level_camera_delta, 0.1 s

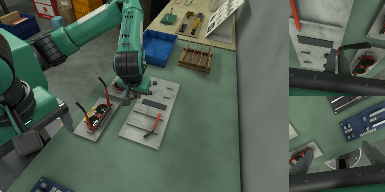R -187 325 159, 0 100 0, -58 0 -81, 110. L -4 480 468, 13 94 32, -94 1 35, 7. Base. Camera 1343, 4 72 69, 100 -5 0

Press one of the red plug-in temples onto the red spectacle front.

R500500501500500500500 L496493518482500507493 B500500500
